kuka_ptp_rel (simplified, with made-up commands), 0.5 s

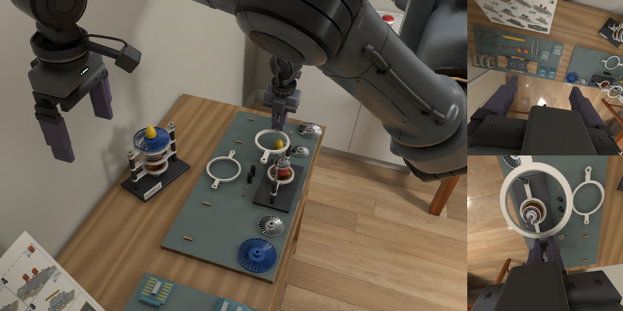R joints 88 47 -115 121 -68 -15 72, 359 -221 240, 0 0 -100, 100 0 0, 12. L joints 143 30 -145 75 -84 48 115, 541 374 625, 0 0 -100, 0 -100 0, 94. Torso joints 774. Base. Camera 180 779 1042, 22 -70 -68, -95 -32 3

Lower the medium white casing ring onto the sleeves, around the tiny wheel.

R: PTP_REL {A1 -3.61, A2 6.02, A3 -3.99, A4 1.05, A5 5.10, A6 -5.60, A7 -6.46}
R: GRIP(0.0)
L: PTP_REL {A1 -0.02, A2 0.06, A3 0.06, A4 0.10, A5 0.05, A6 -0.05, A7 0.11}
